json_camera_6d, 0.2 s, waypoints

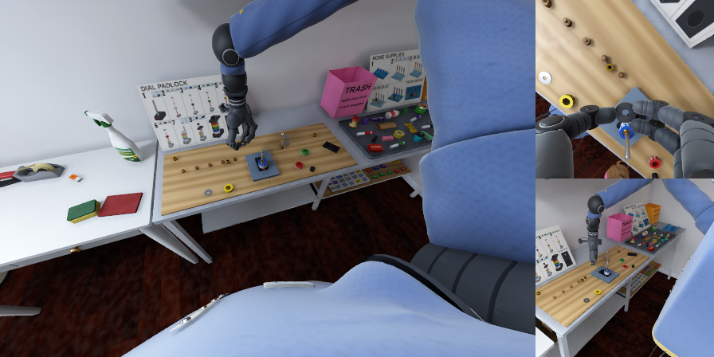R -106 -149 758, -1 61 79, 53 -67 52, 21, tips 0 -23 159, 15 20 160, -15 20 160. Base. Camera 638, 0 -61 -79
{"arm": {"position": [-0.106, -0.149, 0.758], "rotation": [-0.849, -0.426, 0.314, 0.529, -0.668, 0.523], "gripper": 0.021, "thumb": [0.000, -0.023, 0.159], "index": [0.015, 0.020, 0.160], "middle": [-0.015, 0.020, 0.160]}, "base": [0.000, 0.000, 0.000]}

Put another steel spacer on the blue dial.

{"arm": {"position": [-0.057, -0.139, 0.732], "rotation": [-0.849, -0.418, 0.323, 0.529, -0.665, 0.528], "gripper": 0.006, "thumb": [0.000, -0.020, 0.157], "index": [0.015, 0.018, 0.159], "middle": [-0.015, 0.018, 0.159]}, "base": [0.000, 0.000, 0.000]}
